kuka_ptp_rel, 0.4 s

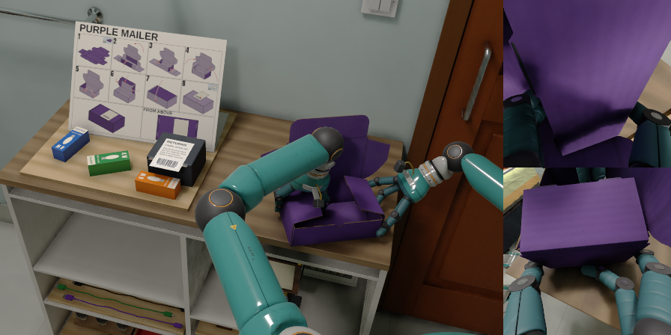R joints 107 42 -61 52 126 -74 18, 651 0 29, -13 77 -63, 99 15 -3, 95, tips 0 -77 145, 12 72 147, -12 -1 139. L joints 119 54 -75 80 80 -93 -30, 649 182 32, 18 17 -97, -17 98 14, 74, tips 0 46 145, 12 -46 147, -12 -43 146. Torso joints 303. Base. Camera -350 329 995, 76 -2 -64, 0 -100 4

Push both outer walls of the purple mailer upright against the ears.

R: PTP_REL {A1 0.09, A2 -0.25, A3 0.02, A4 -0.56, A5 0.10, A6 -0.31, A7 0.04}
R: GRIP(79.2)
L: GRIP(100.9)
L: SET_thumb({thumb_x 0.0, thumb_y 18.9, thumb_z -0.7})
L: SET_index({index_x 0.0, index_y -10.0, index_z 0.2})
L: SET_middle({middle_x 0.0, middle_y -13.5, middle_z 0.1})
